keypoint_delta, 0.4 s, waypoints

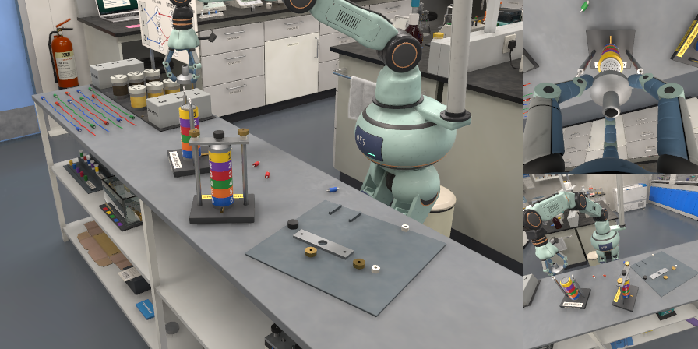R -244 480 1689, -1 100 0, -25 -1 -97, 55, tips 0 -35 146, 30 18 146, -32 18 146. Base. Camera 783, -1 44 90, 100 2 0

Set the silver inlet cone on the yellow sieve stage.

R500547499497500486504500514t500510497i487493496m513492496 B500500500
